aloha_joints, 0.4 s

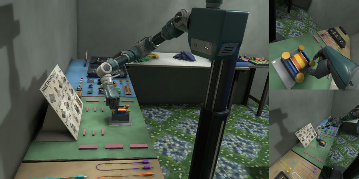R joints 18 54 -37 87 94 -68 -86, 417 -243 86, 0 1 -100, -4 100 1, 21, tips 15 21 125, 15 72 126, 7 43 74, -10 40 66, -21 39 60. Torso joints 870. Base. Camera 897 803 644, -47 -81 -35, -88 48 7
[0.309, 0.935, -0.653, 1.522, 1.635, -1.187, -1.496, 0.22, 0.015, 0.021, 0.125, 0.015, 0.072, 0.126, 0.007, 0.043, 0.074, -0.010, 0.040, 0.066, -0.021, 0.039, 0.060, 0.870, 0.000, 0.000, 0.000]

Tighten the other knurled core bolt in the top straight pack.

[0.391, 0.892, -0.699, 1.458, 1.627, -1.337, -1.672, 0.23, 0.015, 0.021, 0.125, 0.015, 0.072, 0.126, 0.007, 0.043, 0.074, -0.010, 0.040, 0.066, -0.021, 0.039, 0.060, 0.870, 0.000, 0.000, 0.000]
